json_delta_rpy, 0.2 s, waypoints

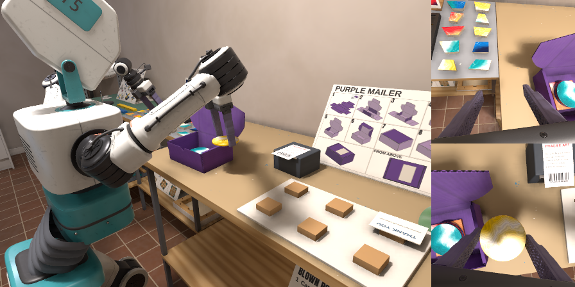R 490 -132 130, 12 -5 -99, -32 -95 1, 93. L 494 287 160, 49 -14 -86, 2 -98 18, 84. Base. Camera -133 -814 460, 60 72 -35, 74 -66 -8

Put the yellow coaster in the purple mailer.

{"right": {"position": {"x": 3.3, "y": 61.4, "z": 2.2}, "rotation": {"roll": 0.5, "pitch": -0.5, "yaw": -4.6}, "grip": 0.65}, "left": {"position": {"x": 0.4, "y": -0.3, "z": 0.0}, "rotation": {"roll": -0.1, "pitch": 0.2, "yaw": 0.0}}}
